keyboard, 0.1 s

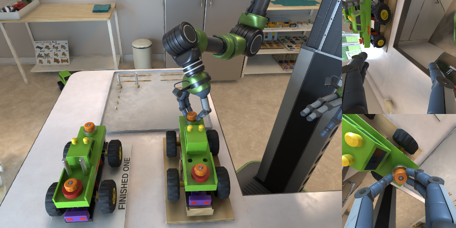R 69 483 602, -2 100 3, -71 -3 70, 25, tips 0 -21 145, 12 22 147, -12 22 147. L 425 467 533, -66 72 -23, 68 69 23, 126, tips 0 75 145, 12 -74 147, -12 -74 147. Base. Camera 1567, 0 63 78, 100 0 0

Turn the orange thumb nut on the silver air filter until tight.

R> x4 index 0 -1 -1 middle 0 -2 -1
